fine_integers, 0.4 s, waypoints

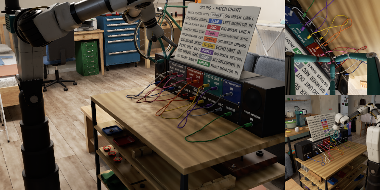R 620 -132 222, 42 1 -91, -40 90 -18, 16, tips 0 -14 168, 13 8 168, -12 7 167. Base. Camera -212 -1421 569, 45 84 -31, 88 -48 -2
62001,-13161,22152,-6072,26491,-1238,1617,0,-1409,16767,1286,764,16772,-1241,733,16745,0,0,0

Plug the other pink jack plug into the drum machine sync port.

56458,-12931,28687,-6102,26561,-1255,1643,0,-1483,16693,1268,763,16770,-1266,736,16676,-7,-11,-1
